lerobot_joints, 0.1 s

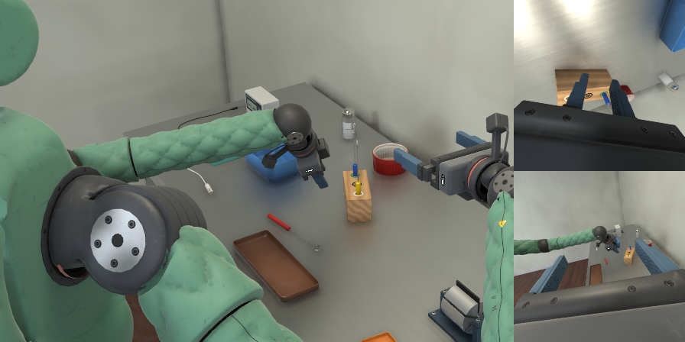R joints -31 53 48 127 -52 49 -47, 537 -510 420, 66 74 -7, 74 -67 -4, 110. L joints 61 7 -70 76 35 -76 -5, 927 -172 98, 49 -12 -87, 82 41 41, 35. Torso joints 790. Camera -671 -771 1090, 79 37 -49, 39 -92 -8
{"right_j1.pos": -30.8, "right_j2.pos": 53.4, "right_j3.pos": 48.1, "right_j4.pos": 127.4, "right_j5.pos": -52.4, "right_j6.pos": 48.9, "right_j7.pos": -47.1, "right_grip.pos": 100, "left_j1.pos": 60.8, "left_j2.pos": 7.4, "left_j3.pos": -69.7, "left_j4.pos": 75.5, "left_j5.pos": 35.2, "left_j6.pos": -76.0, "left_j7.pos": -5.0, "left_grip.pos": 32, "t1.pos": 789.5}

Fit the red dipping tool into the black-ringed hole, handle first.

{"right_j1.pos": -30.8, "right_j2.pos": 53.3, "right_j3.pos": 48.0, "right_j4.pos": 127.4, "right_j5.pos": -52.4, "right_j6.pos": 48.9, "right_j7.pos": -47.2, "right_grip.pos": 100, "left_j1.pos": 62.4, "left_j2.pos": 7.9, "left_j3.pos": -73.3, "left_j4.pos": 77.4, "left_j5.pos": 34.6, "left_j6.pos": -79.8, "left_j7.pos": -8.9, "left_grip.pos": 32, "t1.pos": 790.4}
